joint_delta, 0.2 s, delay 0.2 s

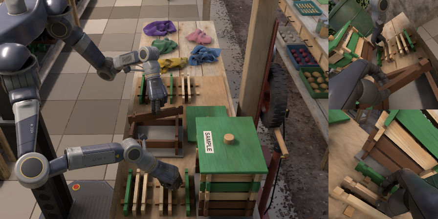R joints 67 58 -99 84 39 -43 32, 553 -308 74, 4 0 -100, 100 2 4, 15, tips 15 32 125, 24 62 125, 7 62 125, -10 40 66, -21 39 60. L joints 10 37 -35 88 49 -86 -37, 485 -10 186, 2 -5 -100, -29 96 -5, 8, tips 15 -36 125, 24 -59 125, 7 -59 125, -10 -42 56, -22 -42 51. Torso joints 721. Base. Camera 597 -1029 1025, -5 77 -63, 100 4 -3

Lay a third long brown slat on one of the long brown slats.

R501500500501499500501499t500500500i500500500m500500500r500500499l500500500 L396572488371569532413492t501491497i499505499m500504498r500501501l500500500 B500500500
